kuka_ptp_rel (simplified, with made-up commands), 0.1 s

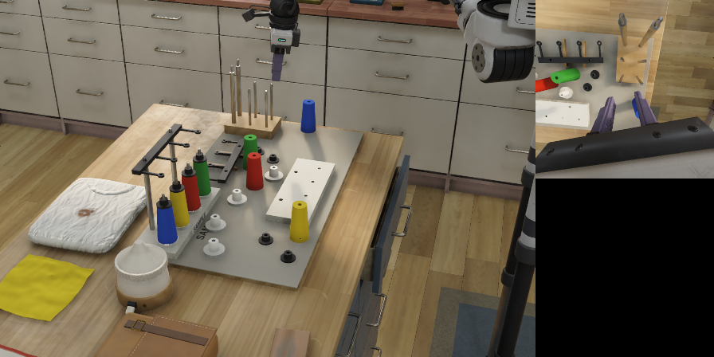R joints 60 110 -93 101 -73 76 21, 764 -64 182, 12 4 -99, 33 -94 0, 34. Torso joints 620. Base. Camera 234 1516 897, 28 -80 -52, -95 -33 -1

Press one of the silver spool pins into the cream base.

PTP_REL {A1 -1.09, A2 -1.11, A3 0.16, A4 -0.85, A5 -1.67, A6 0.71, A7 4.59}
